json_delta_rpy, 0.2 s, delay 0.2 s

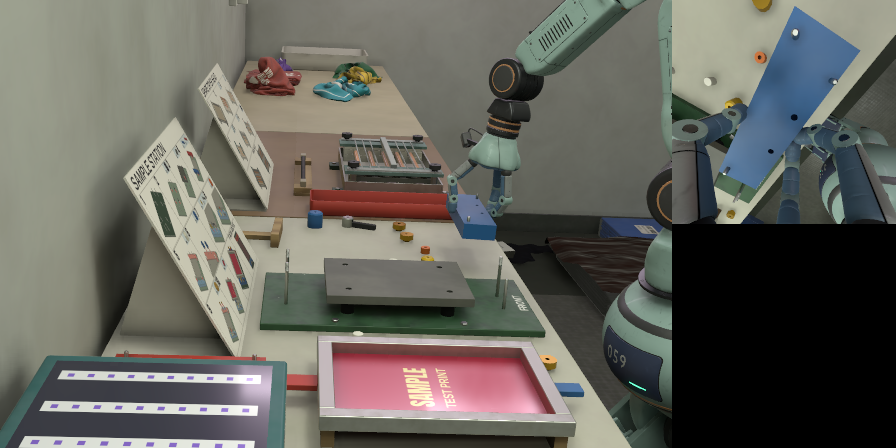R 203 -263 102, 16 -5 -99, -93 34 -16, 42, tips 0 -52 146, 7 16 140, -6 16 141. Base. Camera 1041 1100 561, -36 -88 -30, -93 36 5

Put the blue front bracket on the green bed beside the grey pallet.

{"arm": {"grip": 0.19}, "base": {"forward": 15.0, "left": 22.6, "turn_left": -1.4}}
